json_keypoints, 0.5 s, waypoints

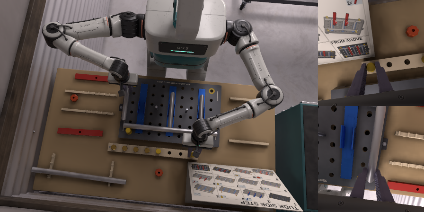R 275 -248 903, 0 1 -100, -2 -100 -1, 22. L 571 96 885, 34 0 -94, -1 -100 0, 24. Base. Camera 649 -53 2110, -24 -3 -97, -8 100 -1
{"right": {"points": [275.0, -249.6, 1023.3, 275.0, -227.6, 903.5, 274.3, -269.2, 903.1]}, "left": {"points": [529.9, 96.2, 997.5, 570.4, 73.8, 884.6, 571.1, 117.9, 884.7]}, "base": [0.0, 0.0, 0.000]}

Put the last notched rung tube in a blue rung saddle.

{"right": {"points": [274.5, -173.2, 1033.4, 274.4, -162.9, 913.4, 274.0, -183.2, 913.3]}, "left": {"points": [529.6, 96.4, 998.0, 570.4, 85.8, 885.2, 570.7, 105.8, 885.2]}, "base": [-0.1, 0.0, 0.000]}
